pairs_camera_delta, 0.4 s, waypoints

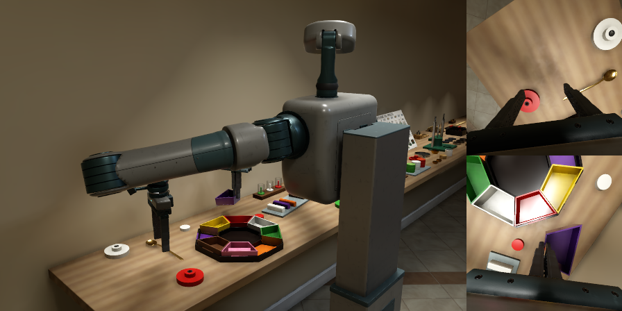R 16 177 1876, 2 97 26, -90 -10 42, 3. L -242 290 1422, 2 97 25, -41 -22 88, 95. Base. Camera 764, -1 -97 -26

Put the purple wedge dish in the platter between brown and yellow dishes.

R: position x=-57 y=+41 z=-152 rotation rx=-0.6 ry=-17.0 rz=-4.4 grip=+1 | L: position x=+0 y=+0 z=-1 rotation rx=+0.1 ry=+0.0 rz=+0.0
